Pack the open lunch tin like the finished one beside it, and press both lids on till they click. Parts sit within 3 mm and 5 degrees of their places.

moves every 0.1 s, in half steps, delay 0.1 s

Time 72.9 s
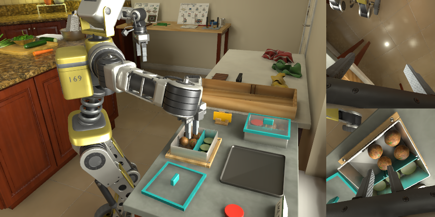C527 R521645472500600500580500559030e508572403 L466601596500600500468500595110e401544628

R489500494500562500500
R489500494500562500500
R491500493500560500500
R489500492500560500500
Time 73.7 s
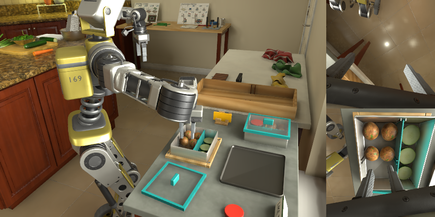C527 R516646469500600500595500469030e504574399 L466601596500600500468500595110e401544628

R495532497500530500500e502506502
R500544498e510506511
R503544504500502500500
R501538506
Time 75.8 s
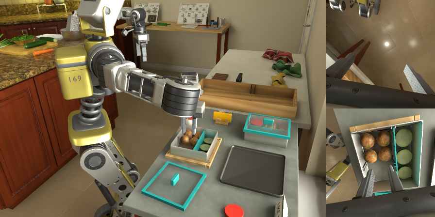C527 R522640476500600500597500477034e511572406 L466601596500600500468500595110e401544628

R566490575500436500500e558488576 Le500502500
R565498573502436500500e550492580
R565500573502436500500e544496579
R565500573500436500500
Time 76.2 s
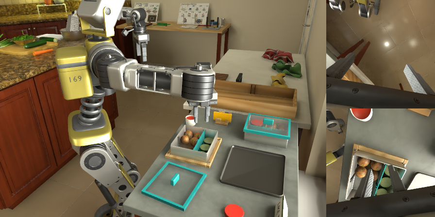C527 R538639495499600500595501530034e523570423 L466601596500600500468500595110e402544628

R565500573500434498500
R566500575502434498500
R566500575502434500500
R565504573502436500500
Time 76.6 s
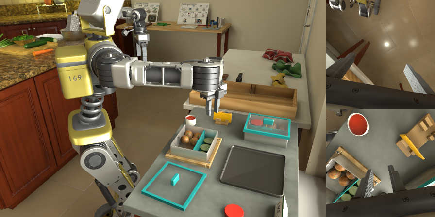C527 R552639511499600500570501571034e528571442 L466601596500600500468500595110e402544628

R563510572500438498500
R555520559500446498500
R541526543500460498500
R521520521502478498500
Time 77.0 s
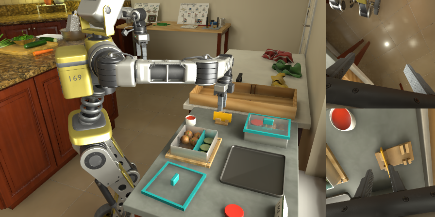C527 R562642522499600499543501590034e530575459 L466601596500600500468500595110e402544628

hold
hold
hold
R500514500
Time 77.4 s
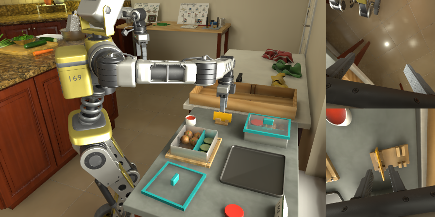C527 R563643523500600500540500592034e529575460 L466601596500600500468500595110e402544628

R500528500
R498534498
R500528498
R500518500
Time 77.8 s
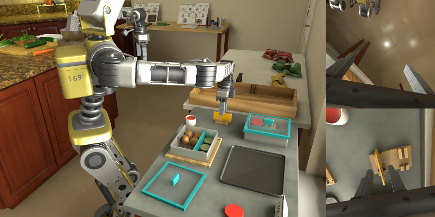C527 R562650523500600500540500592034e529578460 L466601596500600500468500595110e402544628

R500506500
R500500500500498500500
R500500500500498500466
hold
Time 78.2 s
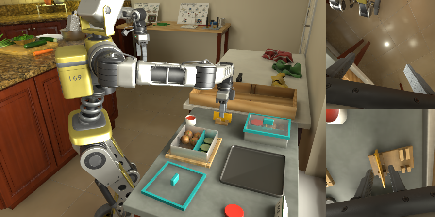C527 R562650523500600500539500592003e529579460 L466601596500600500468500595110e402544628

hold
hold
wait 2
R500466500
R500432500
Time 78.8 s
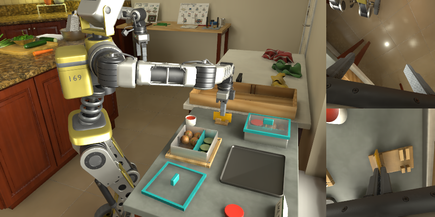C527 R562648523500600500539500592003e529578460 L466601596500600500468500595110e402544628

R500418500
R495426495
R478448477
R459472455
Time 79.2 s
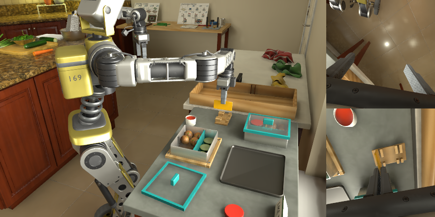C527 R559632519501600500539500592003e530570455 L466601596500600500468500595110e402544628

R447490439
R442496432e488484417
R437500428e484490419
R435500427e478496416
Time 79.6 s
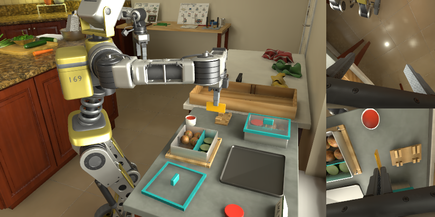C527 R546631505501600500539499592003e528567438 L466601596500600500468500595110e401544628

R434500425
R432502425
R435500427
R435502427
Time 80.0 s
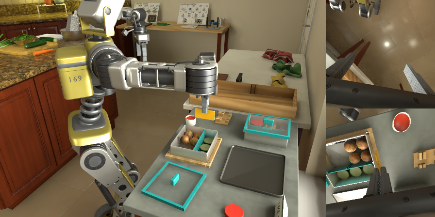C527 R532631488501600500539499592003e521567420 L466601596500600500468500595110e401544628

R434506425
R437510428
R447518441
R462524459
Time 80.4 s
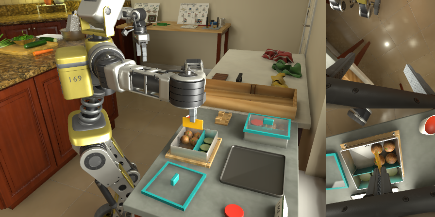C527 R521633475501600500539499592003e510569404 L466601596500600500468500595110e401544628

R481518479
hold
R500500500
hold
R500502500
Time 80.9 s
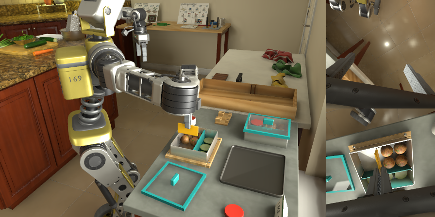C527 R518635473500600500539500592003e507570402 L466601596500600500468500595110e401544628

R502512500
R502524502
R500530502
R500532500e505506505
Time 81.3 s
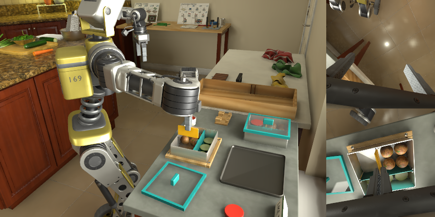C527 R519640473500600500539500592003e508572403 L466601596500600500468500595110e401544628

R500530498e505500505
R500530500e505504507
R500530500e503512504
R500530500e505510505
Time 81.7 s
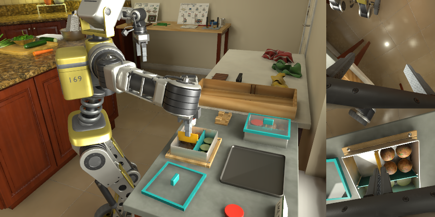C527 R519647473500600500539500592003e509573403 L466601596500600500468500595110e401544628

R500528500e505508507
R500526500e505508507
R500516500e500510502
Re500502500
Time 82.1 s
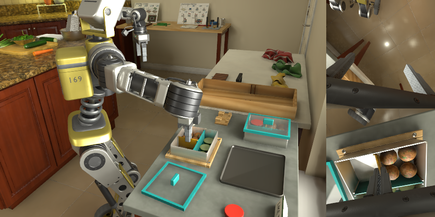C527 R519651473500600500539500592003e510575404 L466601596500600500468500595110e401544628

hold
hold
hold
R500502498500500500513
hold
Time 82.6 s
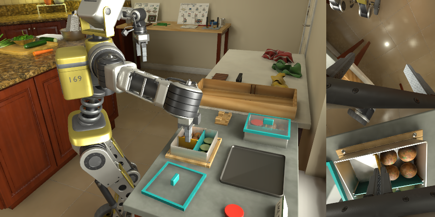C527 R519651473500600500539500592003e510575404 L466601596500600500468500595110e401544628

hold
hold
hold
R500500500
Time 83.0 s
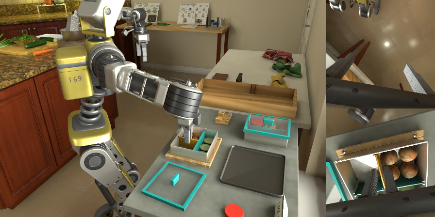C527 R519652473500600500539500592016e510575404 L466601596500600500468500595110e401544628

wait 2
R500458500
R503422493500504500500
R514434458500524500500
R524466418498544502540
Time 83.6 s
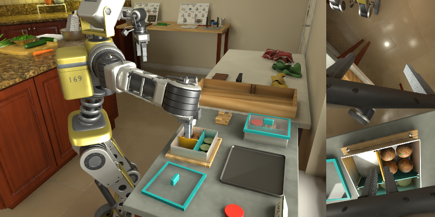C527 R519641471501600500542499591016e505571400 L466601596500600500468500595110e401544628

R531488396500556502540
R535496394500558500540
R533500394498558500516
R533500394498558500500
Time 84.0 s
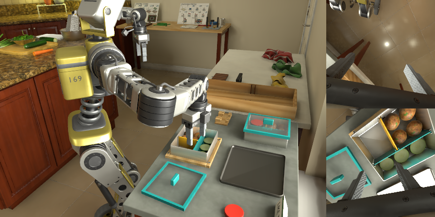C527 R527639447500600500579500562072e487572388 L466601596500600500468500595110e401544628

R533500394500558500500
R533502394500556500500
R533502394498556500500
R535500394498556498500
